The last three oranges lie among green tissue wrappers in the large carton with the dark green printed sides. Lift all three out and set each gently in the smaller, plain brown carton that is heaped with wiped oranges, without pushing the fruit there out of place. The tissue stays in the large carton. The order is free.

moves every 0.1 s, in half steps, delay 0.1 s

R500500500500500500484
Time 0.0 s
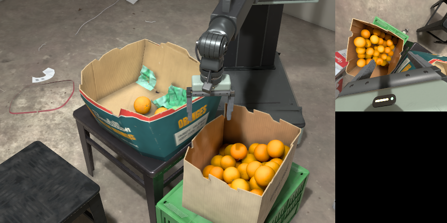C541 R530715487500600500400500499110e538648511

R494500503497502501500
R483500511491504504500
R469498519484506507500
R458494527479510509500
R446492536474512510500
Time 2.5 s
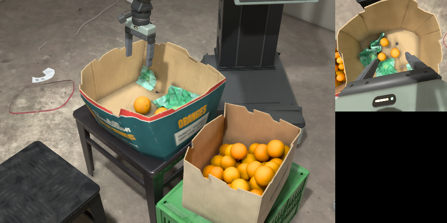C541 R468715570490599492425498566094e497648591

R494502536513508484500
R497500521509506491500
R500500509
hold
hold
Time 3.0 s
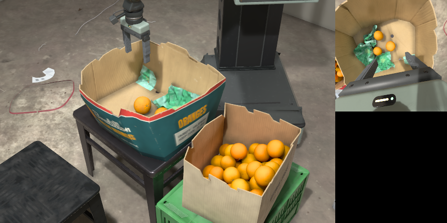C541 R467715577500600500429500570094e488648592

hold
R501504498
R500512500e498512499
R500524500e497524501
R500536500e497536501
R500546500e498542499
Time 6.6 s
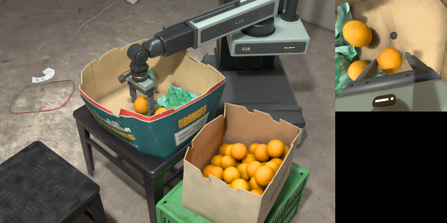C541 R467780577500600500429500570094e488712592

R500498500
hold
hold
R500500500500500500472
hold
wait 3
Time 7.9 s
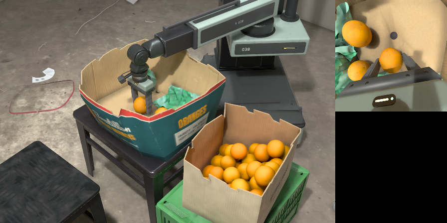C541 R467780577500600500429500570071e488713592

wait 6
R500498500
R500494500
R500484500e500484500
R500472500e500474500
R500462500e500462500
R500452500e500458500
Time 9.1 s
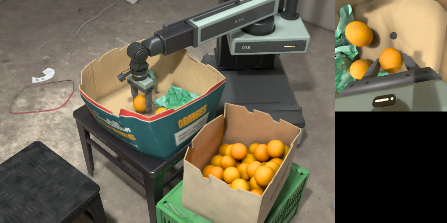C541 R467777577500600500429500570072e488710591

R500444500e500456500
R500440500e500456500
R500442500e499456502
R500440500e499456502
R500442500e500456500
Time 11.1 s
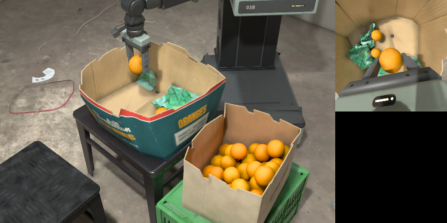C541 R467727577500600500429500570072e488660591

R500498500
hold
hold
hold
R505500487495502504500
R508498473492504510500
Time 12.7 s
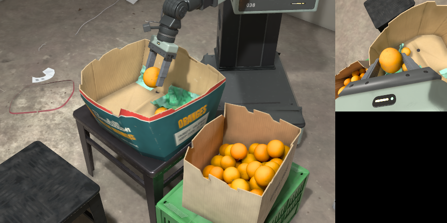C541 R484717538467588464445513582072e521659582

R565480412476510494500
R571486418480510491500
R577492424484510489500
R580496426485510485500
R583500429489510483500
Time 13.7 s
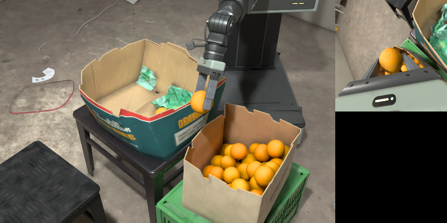C541 R526714498477582448471545584072e550658557

R592500446492508482500
R593498449494510483500
R587498455495508484500
R579498461495506484500
R561498472496506486500
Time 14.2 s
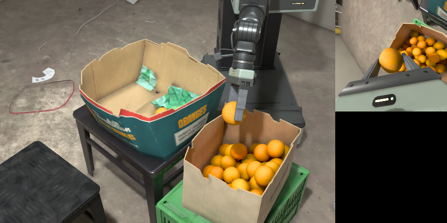C541 R551714484485582445486553583072e565658546

R545498481498504492500
R523498492
hold
R500500500
hold
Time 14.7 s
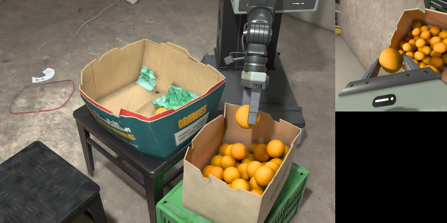C541 R559714480488582444491555583072e572658543

R500500500500502500500
R500500504499506497500
R501500507499510493500
R500500512500514488500
R500502516499520486500
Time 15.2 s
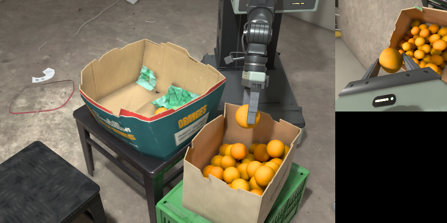C541 R559714481488582445498555583072e572658543

R501502519497524485500
R500502521498526483500
R500502521499528481500
R500502521499528481500
R500502521500528484500
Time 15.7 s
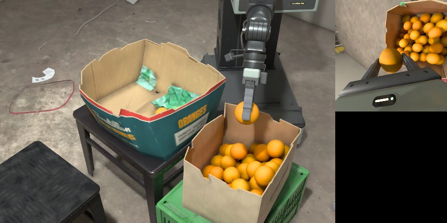C541 R559715486488584446526555579072e572658547

R500502521500528484500
R502502522498528483500
R500502521499528481500
R500502521499528481500
R501502519498528483500
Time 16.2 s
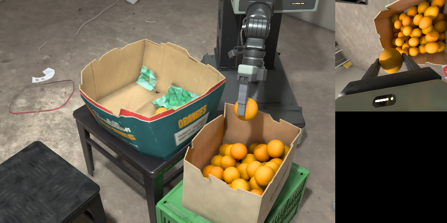C541 R559715492488585448555549568072e572658551

R502502522500528484500
R500502521500526484500
R501502519499526486500
R502502517499524486500
R501502514500518488500
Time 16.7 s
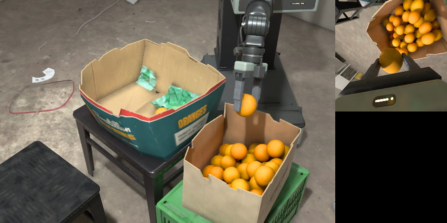C541 R559716497488586450577540550072e572658555

R500500509499512493500
R500500504
R499500502501502498500
hold
R500498500500500500500
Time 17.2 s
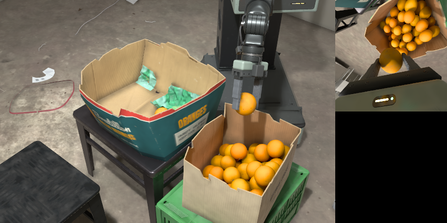C541 R559716499489586451583535544072e572658557

hold
R500504500
R500512500e502514501
R500522500e502524501
R500532500e502534501
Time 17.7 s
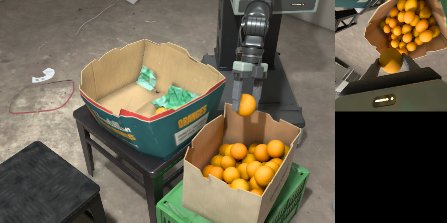C541 R559718499489586451583536544072e572660556

R500542500e501540498
R500550500e500544496
R502554501e498544495
R502552501e500544496
R499552502e499544497
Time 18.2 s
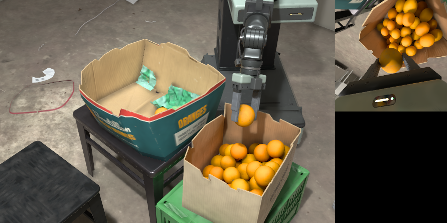C541 R559730499489587452583535544072e572671556

R499552502e499544497
R500552500e499544497
R500550500e501544498
R500550500e500544500
R500550500e500544500
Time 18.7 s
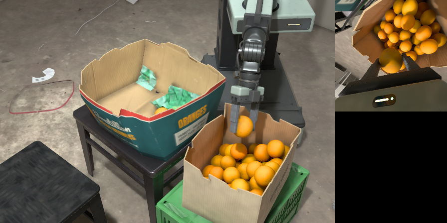C541 R559743499489587452583535544072e572683555

R500550500e500544500
R500552500e501544498
R499552502e500544500
R499550502e500544500
R502550501e500544500
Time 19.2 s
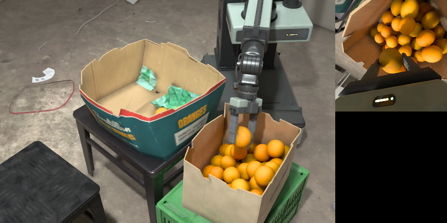C541 R559755499489587452583535544072e572696555

R502550501e501544498
R500550500e500544500
R500552500e499544497
R500550500e499544497
R500548500e500544500
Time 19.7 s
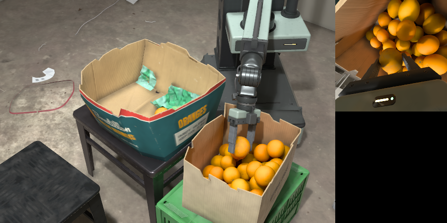C541 R559768499489587452583535544072e572708556

R500542500e502544505
R500534500e502540508
R500522500e502526505
Re499510502
hold
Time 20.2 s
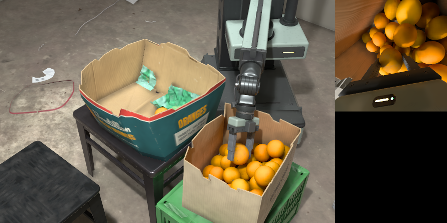C541 R559777499489586451583536544072e572719556

hold
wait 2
R499502502503500499500
R501506503505500498500
R501508503505500498500
R501508503507500499500
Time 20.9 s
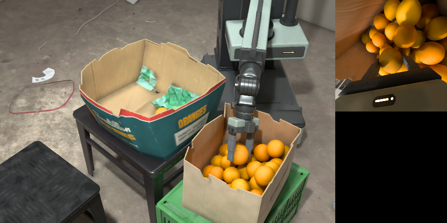C541 R559777499489587453583534544072e572719556

R500508504508500498500
R500508504508500498500
R499508502508500498500
R500508500510500499500
R502506501508500498500
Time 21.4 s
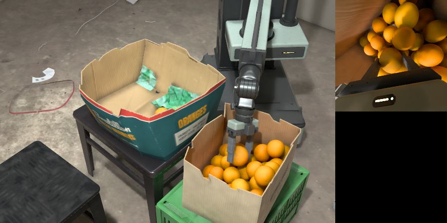C541 R559780500491591459583530547072e571719552

R501504503507500499500
R499504502505500498500
R500504500505500498500
R500504500505500498500
R502504501505500498500
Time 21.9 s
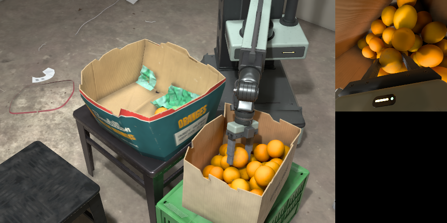C541 R559781500492593465584525548072e570719548

R500498500500500500500
hold
R499496502497500501500
hold
R500500500
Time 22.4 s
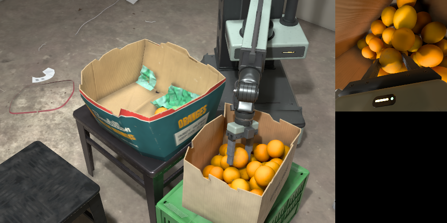C541 R559781500492593465584525549072e570719548

hold
R500502500500500500527
hold
hold
hold
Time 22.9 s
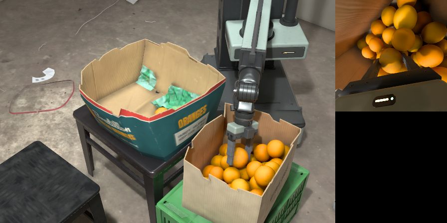C541 R559782500492593465584525549072e570719548

hold
hold
hold
hold
R500496500
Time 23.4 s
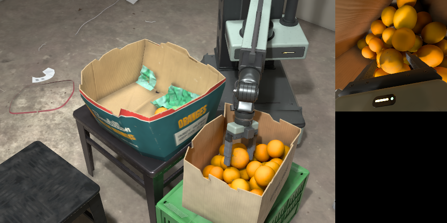C541 R559781500492593465584525549099e570719548

R500490500e500490500
R500482500e500482500
R500472500e500472500
R500462500e500462500
R500452500e501458503
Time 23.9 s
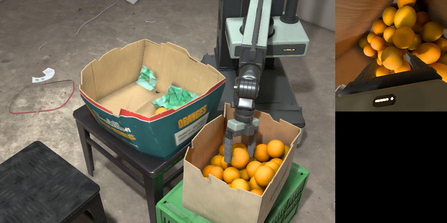C541 R559777500492593465584525549099e570715548

R500446500e502456508
R500442500e502456508
R500446500e502456505
R500446500e501456503
R500446500e500456500
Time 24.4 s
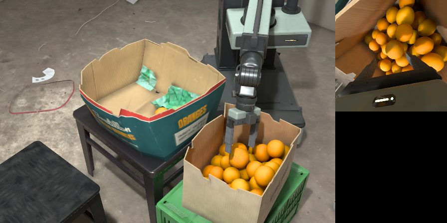C541 R559764500492593464584526548099e570703549

R500444500e501456503
R500444500e501456503
R500446500e502456501
R500446500e500456500
R500446500e500456500
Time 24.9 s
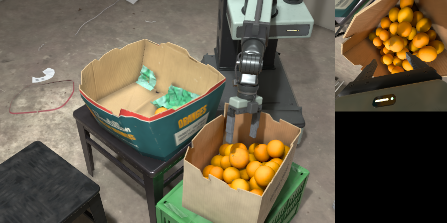C541 R559751500492593464584526548099e570690549

R500446500e500456500
R500444500e501456503
R500446500e502456501
R500446500e500456500
R500446500e500456500
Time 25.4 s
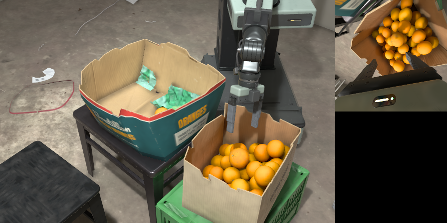C541 R559739500492593464584526548099e570678549

R500446500e501456503
R500446500e500456500
R500448500e500456500
R500450500e501456498
R500456500e498456495
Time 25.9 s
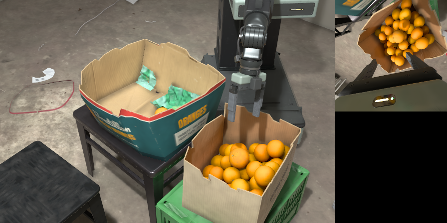C541 R559726500492593464584526548099e570665549

R500466500e498464495
R500478500e499478497
hold
hold
hold
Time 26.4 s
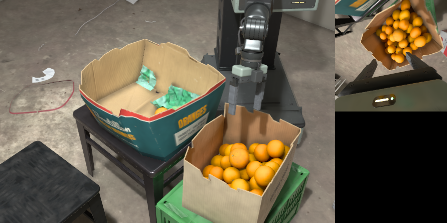C541 R559720500492593465584525549099e570657548

hold
R488498500498494503478
R476496502498488508500
R465494506496484511500
R456492505497478514500
R446490507496474516500
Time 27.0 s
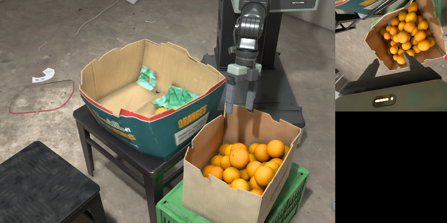C541 R554719501490592462577531556077e567658550

R441490508496472520500
R441490511495472522500
R441490511497472521500
R439488512499474522500
R439490514499474522500
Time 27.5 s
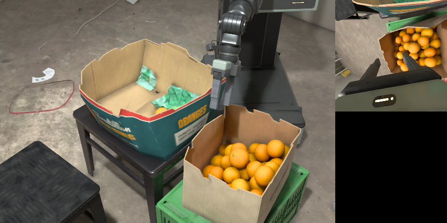C541 R538717503484588456552545572077e558658556

R439490514501474523500
R438492516502474524500
R440490517503474523500
R439492519505474524500
R441494520505474524500
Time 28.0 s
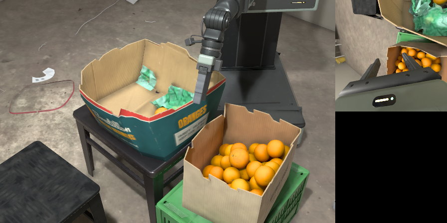C541 R521714508477585452522552583077e548657562

R440496521508474523500
R441496524511474522500
R442498525511474522500
R443500528512476520500
R444502531514476519500
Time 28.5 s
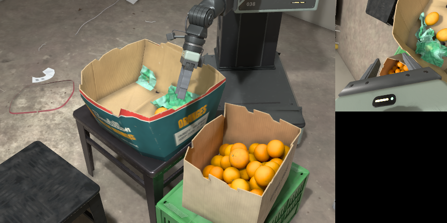C541 R505713514472584453489546588077e538657567

R446506532517474519500
R447510534519474515500
R449512534521474512500
R451514535522476510500
R451516535523476508500
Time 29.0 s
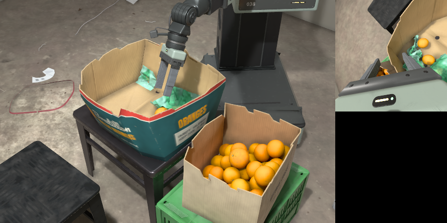C541 R490716523471587460462528588077e526657570

R453518535525474505500
R455518536524474502500
R457518536523474499500
R459518537524474498500
R462516536525476496500
